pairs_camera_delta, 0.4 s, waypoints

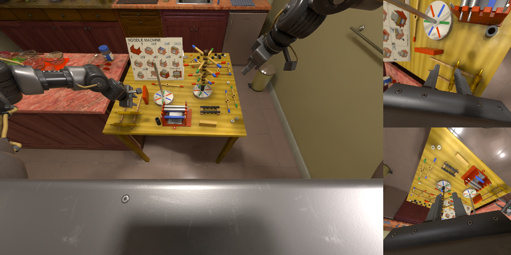R 221 -230 505, -18 16 97, -71 67 -24, 26. L -337 -159 759, 2 2 100, -2 100 -2, 36. Base. Head 0 60. Camera 753, 0 -50 -87

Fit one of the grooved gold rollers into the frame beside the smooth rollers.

R: position x=+0 y=+0 z=+0 | L: position x=-103 y=+25 z=+53 rotation rx=-8.1 ry=-0.5 rz=+0.4 | base forward=+0 left=+0 turn_left=+0.0 | head pan=+0.1 tilt=+0.0
